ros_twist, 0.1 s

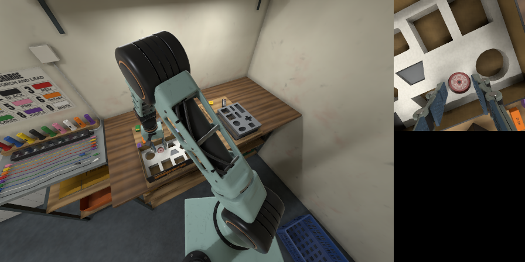R 410 316 70, 0 0 -100, -23 97 0, 46. Base. Camera -4 130 723, 62 -4 -78, -7 -100 0

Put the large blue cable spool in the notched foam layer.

twist: {linear: {x: 0.019, y: -0.010, z: 0.156}, angular: {x: 0.00, y: 0.00, z: 0.08}}
gripper: {position: 0.046}
cmd_vel: {linear: {x: 0.000, y: 0.000}, angular: {z: 0.00}}
